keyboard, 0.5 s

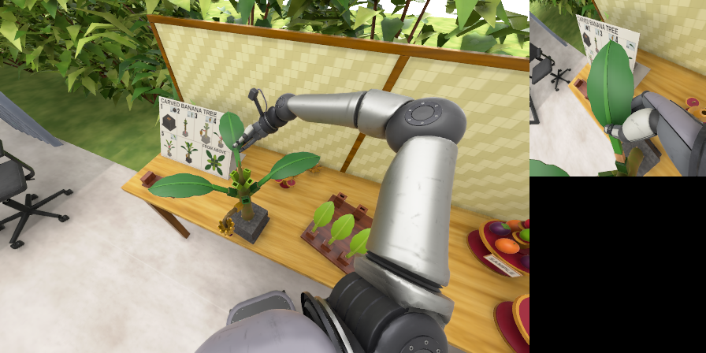R -93 387 433, -78 41 -47, -11 66 75, 5, tips 13 29 105, 18 47 106, 4 46 105, -11 43 103. Base. Camera 744, 0 79 62, 100 0 0

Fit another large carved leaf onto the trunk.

> d1 f3 s4 x5 thumb 0 1 -1 index 0 -2 -1
